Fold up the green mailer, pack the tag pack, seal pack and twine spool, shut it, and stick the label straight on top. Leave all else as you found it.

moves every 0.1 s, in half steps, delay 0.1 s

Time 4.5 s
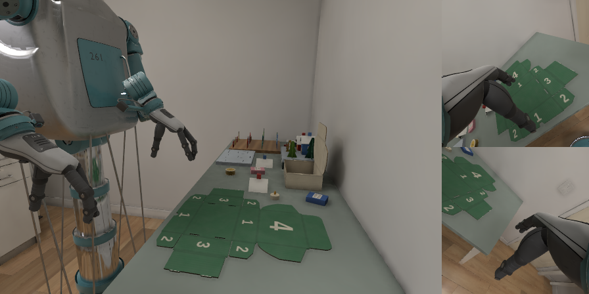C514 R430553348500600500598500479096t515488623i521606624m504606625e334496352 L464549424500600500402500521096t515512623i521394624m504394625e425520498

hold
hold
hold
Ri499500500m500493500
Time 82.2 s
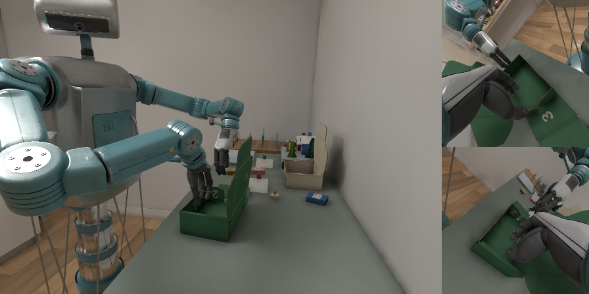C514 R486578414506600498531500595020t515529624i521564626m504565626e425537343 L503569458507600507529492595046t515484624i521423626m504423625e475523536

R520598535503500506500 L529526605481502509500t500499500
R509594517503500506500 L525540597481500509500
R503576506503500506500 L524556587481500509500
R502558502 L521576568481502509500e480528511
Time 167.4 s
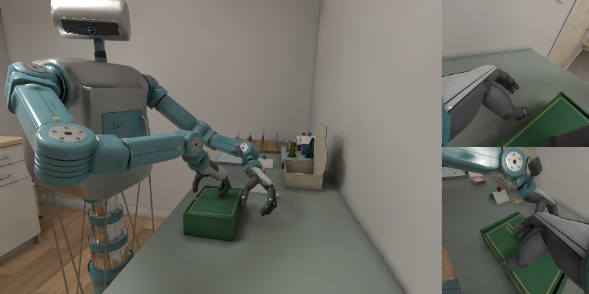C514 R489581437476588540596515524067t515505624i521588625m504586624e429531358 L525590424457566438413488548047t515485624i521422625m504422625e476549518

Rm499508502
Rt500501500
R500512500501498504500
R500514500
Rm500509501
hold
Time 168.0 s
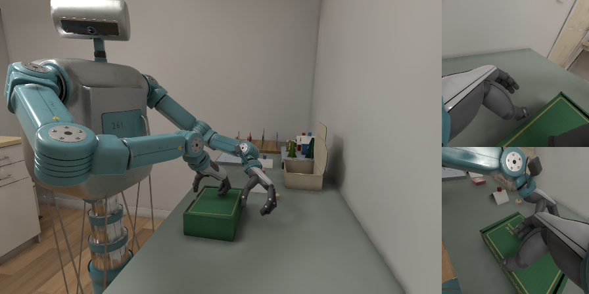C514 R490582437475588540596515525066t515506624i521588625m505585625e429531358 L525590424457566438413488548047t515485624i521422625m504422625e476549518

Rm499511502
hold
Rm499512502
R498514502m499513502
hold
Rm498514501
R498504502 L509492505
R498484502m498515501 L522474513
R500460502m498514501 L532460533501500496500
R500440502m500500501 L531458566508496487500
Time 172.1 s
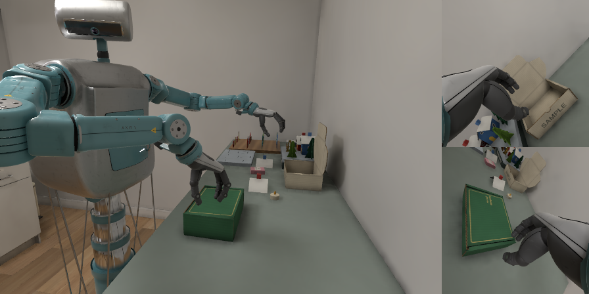C514 R492572402499600500585500553041t515519624i521575625m504575625e415517344 L562549533537591484416541535047t515485624i521422625m504422625e461518585

B505538504
B505544505
B506549506
B507554506
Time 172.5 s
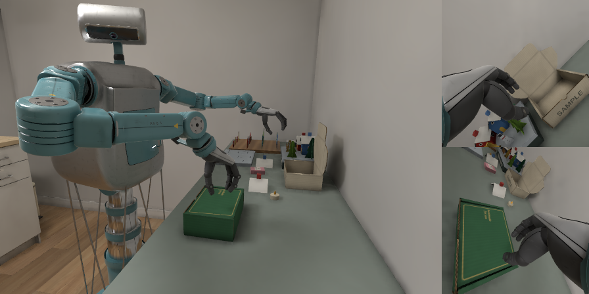C514 R500572420499600500584501555041t515519624i521575625m504575625e423517359 L569549552538591485415541534047t515485624i521422625m504422625e467518600

B508559506
B508563507
B508565508
B508567508
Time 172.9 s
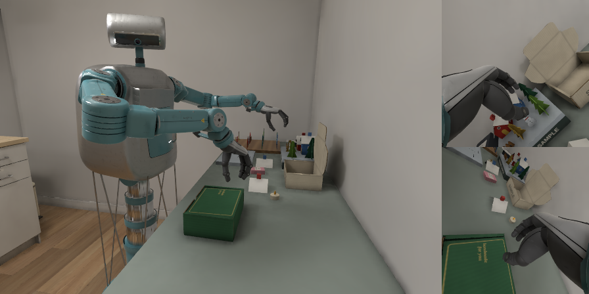C514 R511572443499600500583501556041t515519624i521575625m504575625e436517384 L578549577538591485415541533047t515485624i521422625m504422625e475518626

B508568507
B509567507
B509566508
B508565508
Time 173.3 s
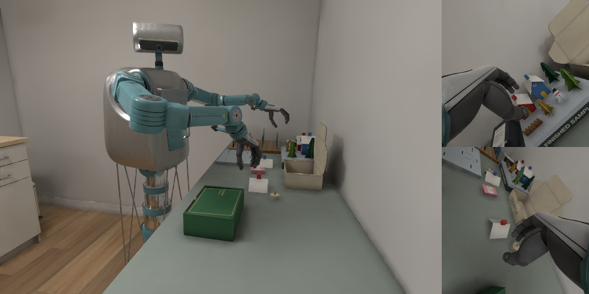C514 R526571478499600500581501558041t515519624i521575625m504575625e451517413 L589549613538591486414541530047t515485624i521422625m504422625e484518656

B508563507
B507559506
B507554506
B506549506
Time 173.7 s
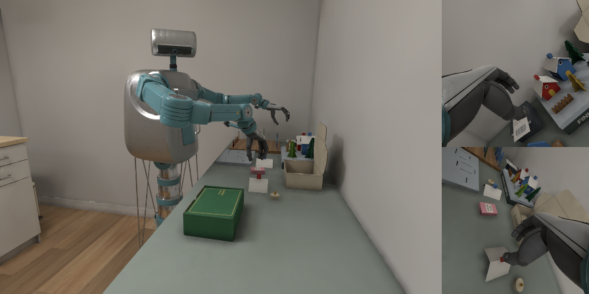C514 R538572506499600500580501560041t515519624i521575625m504575625e464517440 L597549643538591487413541529047t515485624i521422625m504422625e492518684

B505543505
B505536504
B504529503
B503522502
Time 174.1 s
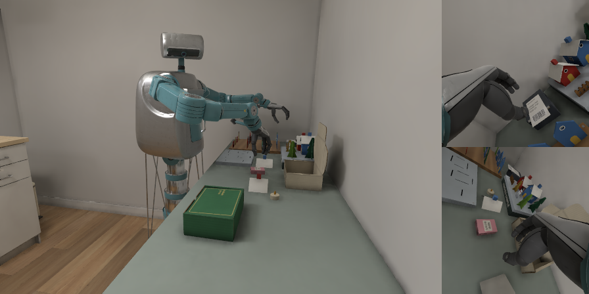C514 R545571525499600500579501561041t515519624i521575625m504575625e473517459 L603549663539591488413541527047t515485624i521422625m504422625e497518704

B502515502
B501507501
hold
hold
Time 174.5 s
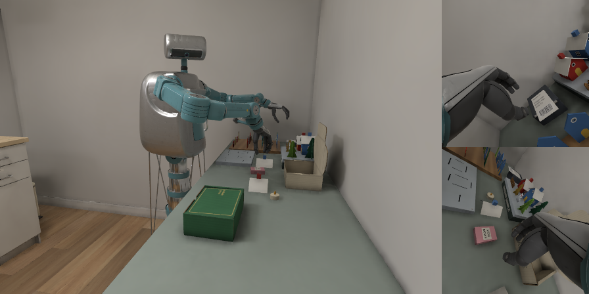C514 R547571531499600500579501562041t515519624i521575625m504575625e476517466 L604549669539591488413541527047t515485624i521422625m504422625e499518711

hold
hold
L521524493
L540548482
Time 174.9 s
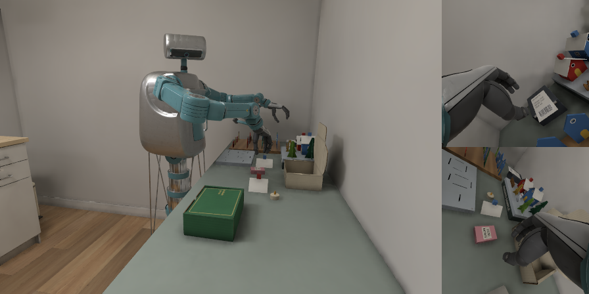C514 R547571530499600500579501562041t515519624i521575625m504575625e476517466 L605549668539591488413541527047t515485624i521422625m504422625e499518710

L545564479
L540568484
L528572487
L521572491
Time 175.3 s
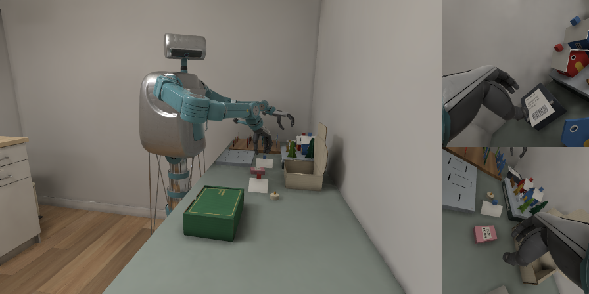C514 R547572530499600500579501561041t515519624i521575625m504575625e476517466 L613561664538591488413540527047t515485624i521422625m504422625e505527703

L513562494
L508546497
L502524500
hold
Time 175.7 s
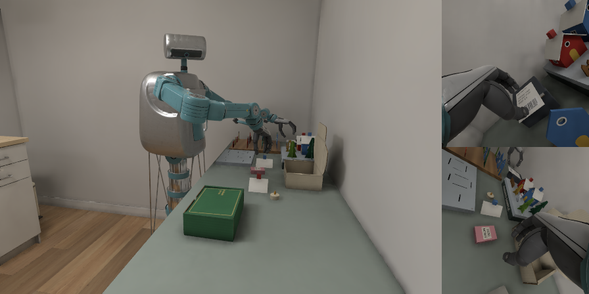C514 R547572530499600500579501562041t515519624i521575625m504575625e476517466 L616575663539591488413540527047t515485624i521422625m504422625e508532698

hold
hold
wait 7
L500518502i500499500m500499500
L500536502
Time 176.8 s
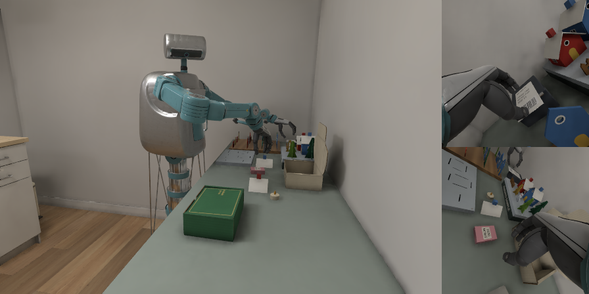C514 R547572530499600500579501562041t515519624i521575625m504575625e476517466 L616575663539591488413541527047t515485624i521422625m504422625e508533697

L500544502500500498500
L502538500499500496500
L504528499499500494500
L506518499497500492500
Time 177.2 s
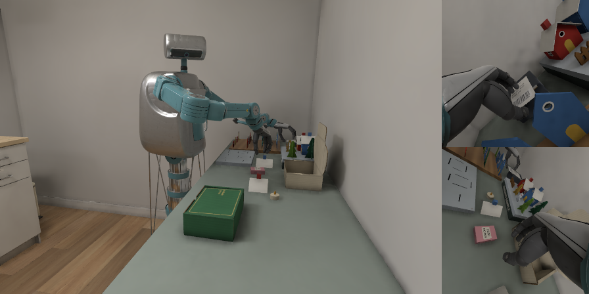C514 R547572530499600500579501562041t515519624i521575625m504575625e476517466 L616583663540591488413542527048t515485624i521422625m504421625e508536695

L510510496496500488500
L512504496496500486500
L514500496496500488500
L512498498498500490500t500497500i500503500m500502500
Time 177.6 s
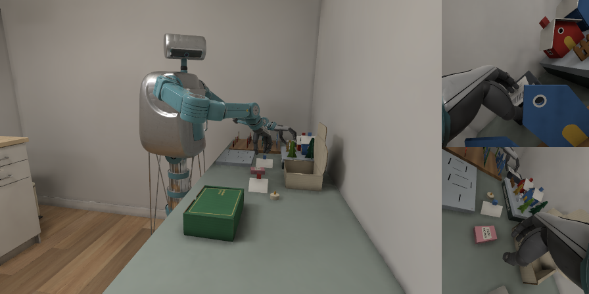C514 R547572530499600500579501562041t515519624i521575625m504575625e476517466 L618585662547587485417549526048t515485624i521422625m504421625e508538694

L506494497499500494500i500502500m500501500
L500492500499500496500t500492500i500505500m500502500
L498490500t500497500m500504500
L496490503500500498500t500498500m500505500
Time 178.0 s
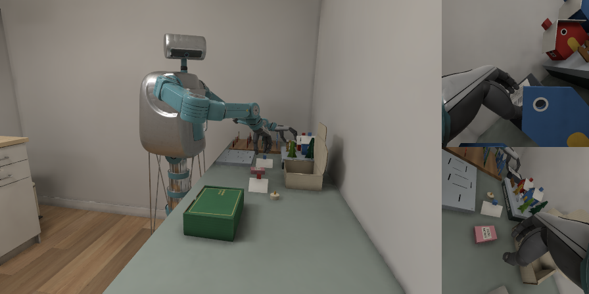C514 R547572530499600500579501562041t515519624i521575625m504575625e476517466 L620584662551584484419554525043t515481624i521424625m504423625e509538693

Lt500497500i500503500m500502500
L498498500t500500501i500501500m500501500
Lt500497500i500503500m500501500
Lt500501500i500499500
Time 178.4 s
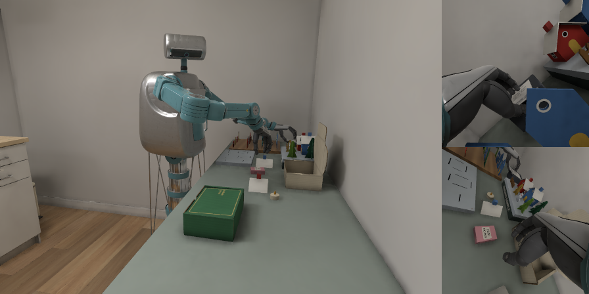C514 R547572530499600500579501562041t515519624i521575625m504575625e476517466 L619583662552584484420554525035t515478624i521428625m504426625e508538694

Li500499500
hold
hold
L500494500500500498500t500498500i500503500m500502500
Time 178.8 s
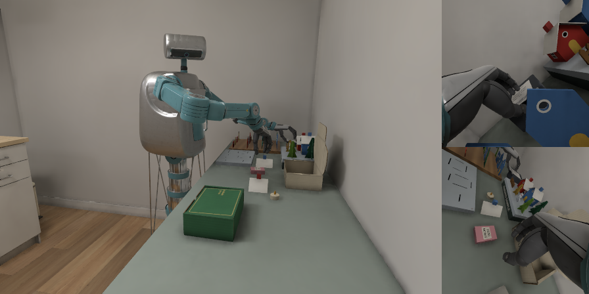C514 R547572530499600500579501562041t515519624i521575625m504575625e476517466 L619583662552584484420554525036t515479624i521427625m504428625e508538694

L498488500i500501500m500500501
L498488502500500498500t500493499i500504499m500502500
L498490500498500498500t500496500i500504500m500504500
L498496500t500492500i500509500m500510500
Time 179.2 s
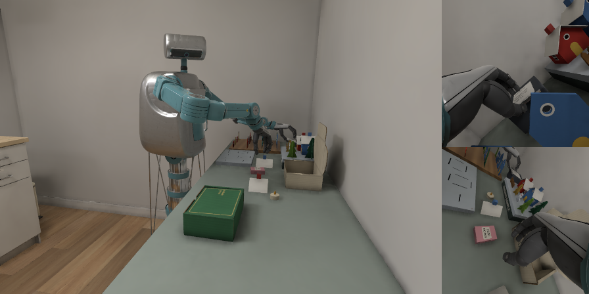C514 R547572530499600500579501562041t515519624i521575625m504575625e476517466 L619581662553583484420555525032t515476624i521429625m504428626e507538694

L496498501t500500501i500499500m500501500
L494500501t500493499i500503499m500502499
L492502503t500498500i500503500m500504500
L494504503t500496500i500503501m500505500
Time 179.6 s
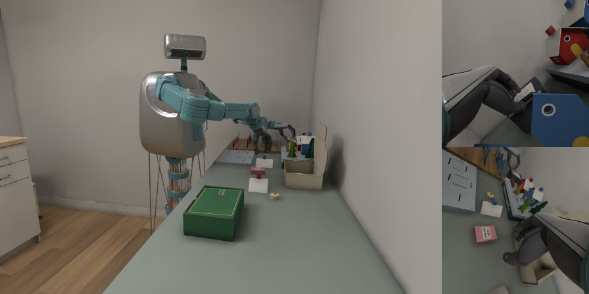C514 R547572530499600500579501562041t515519624i521575625m504575625e476517466 L618580663553583483421556525023t515471624i521433625m504433625e506539695

Lt500498501i500503501
Lt500497500i500505500m500505500
Lt500496500i500506500m500505500
Lt500495500i500506500m500505500
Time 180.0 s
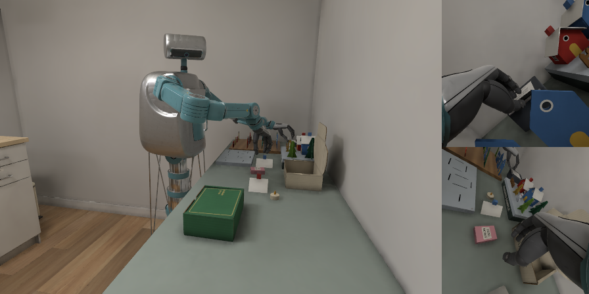C514 R547572530499600500579501562041t515519624i521575625m504575625e476517466 L617581663553583483421556525014t516467625i521438626m504439625e505539695

Li500506500m500505500
Lt499495500i500506500m500505500
Lt499495500i500506500m500505500
Lt500495500m500504500
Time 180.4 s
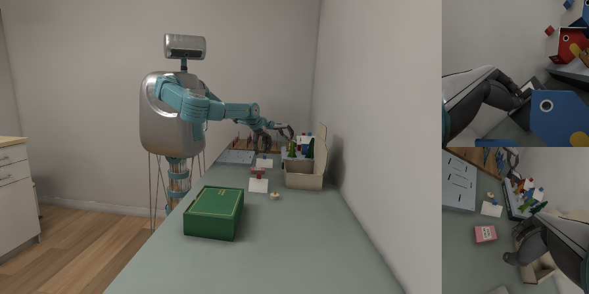C514 R547572530499600500579501562041t515519624i521575625m504575625e476517466 L617581663553583483421556525002t515462625i521445626m504445625e505539695

Lt500497498i499504498m500501499
Lt501491496i499507497m500502498
Lt502485493i499510495m500504497
Lt502485494
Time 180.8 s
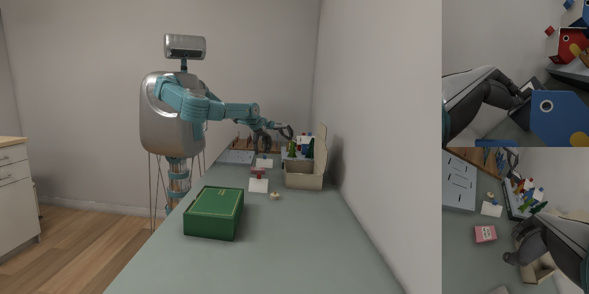C514 R547572530499600500579501562041t515519624i521575625m504575625e476517466 L618581663553583483421556525000t515460624i521448626m504447625e505539695

hold
Li499510496
hold
L498498500m501505498
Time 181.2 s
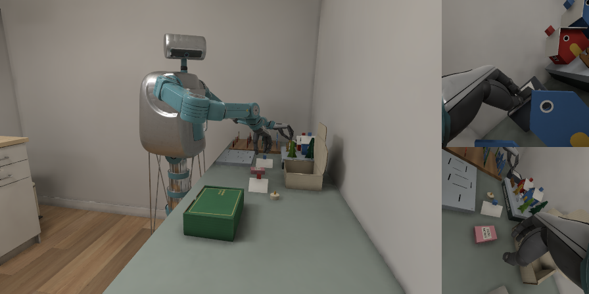C514 R547572530499600500579501562041t515519624i521575625m504575625e476517466 L618581663553583483421556524000t515459623i522448625m504448625e506539695

L498490498
L498480500
L494466501
L490454504
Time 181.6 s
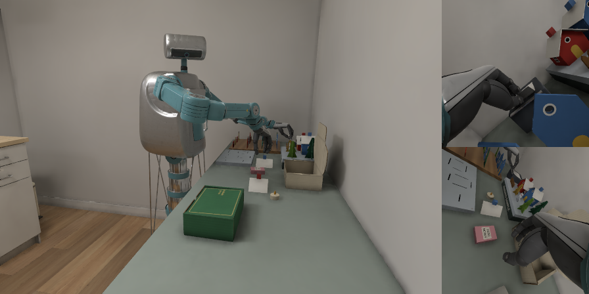C514 R547572530499600500579501562041t515519624i521575625m504575625e476517466 L617579663553583483421556524000t516458623i522449625m504448625e505539696

L485442504500500498500
L481430507499500496500
L473418508499500496500
L471414509499500496500
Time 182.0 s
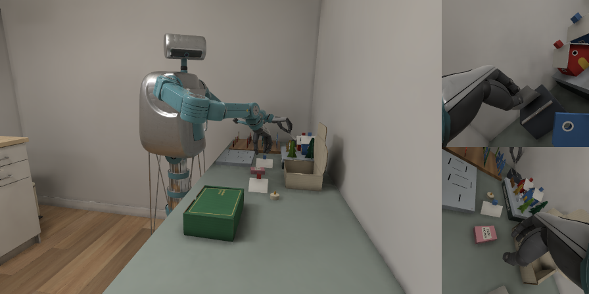C514 R547572530499600500579501562041t515519624i521575625m504575625e476517466 L614567664554582483421557524000t516459623i522448625m504448625e501537700

L481444505
L492480501
hold
hold
